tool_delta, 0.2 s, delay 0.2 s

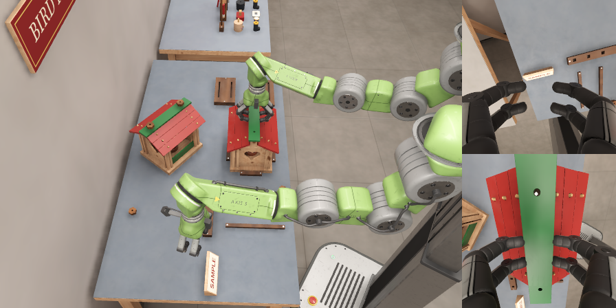R 102 1036 1004, -1 100 1, 100 1 -4, 37, tips 18 -27 130, 18 26 130, -18 26 130, -18 -26 130. L -88 1003 483, 0 100 0, 31 0 95, 37, tips 18 26 131, 18 -26 130, -18 -26 130, -18 26 131. Base. Camera 1254, 1 78 62, 100 -1 0

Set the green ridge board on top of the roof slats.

R501499506499498499485t500506498i500490496m500491497r500510496 L500500500i500500500m500500500r500500500 B500500500
